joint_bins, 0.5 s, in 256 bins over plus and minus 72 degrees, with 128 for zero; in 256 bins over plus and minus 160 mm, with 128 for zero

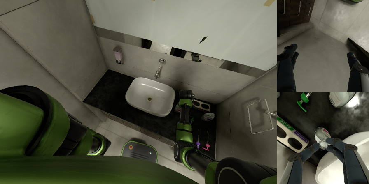R joints -1 7 93 -30 -74 -129, 554 -266 135, 0 0 -100, -66 75 0, 15, tips 0 -16 145, 12 17 146, -12 16 146. L joints 73 -3 103 -35 -106 -66, 134 593 122, 7 19 -98, -98 -19 -10, 126, tips 0 75 145, 12 -74 147, -12 -74 146. Torso joints 814. Base. Camera 99 17 955, 51 13 -85, 24 -97 0

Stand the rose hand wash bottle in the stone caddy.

129 129 131 129 125 125 1 128 128 128 128 128 128 128 128 128 128 128 128 128 128 128 255 128 128 128 128 128 128 128 128 128 128 128 128 128
